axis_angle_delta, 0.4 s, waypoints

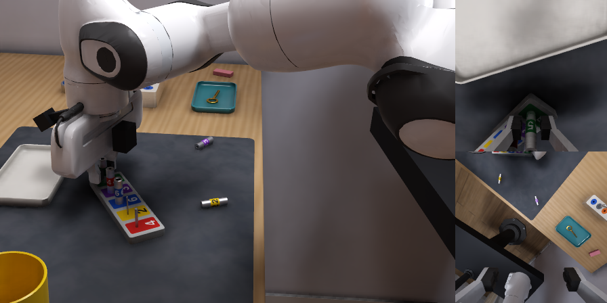R 490 -250 306, 5 20 -98, 52 -84 -15, 80. L 741 -31 34, 0 1 -100, -42 -91 -1, 22. Camera 627 771 485, -8 -88 -46, -100 8 4

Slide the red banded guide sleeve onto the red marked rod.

right position: 0.0 0.0 0.0
left position: -0.4 1.0 4.6; rotation: 0.94 0.34 0.03 0.1
